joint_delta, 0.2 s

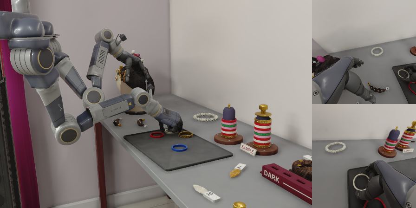R joints -52 29 41 81 -14 -56 39, 584 32 778, 17 50 -85, 95 -31 0, 37, tips 16 10 125, 15 80 126, 6 44 69, -10 40 62, -22 40 56. L joints -29 49 41 122 -26 -114 1, 474 221 982, 16 -30 -94, -88 -48 0, 96, tips 15 12 123, 21 -106 124, 4 -106 125, -13 -107 122, -28 -104 102. Torso joints 507. Base. Camera 228 -1309 1209, 21 95 -22, 98 -22 -3

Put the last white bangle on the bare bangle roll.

R501505498507497488498485t499505500i500496500m500500500r500500500l500500500 B500500500
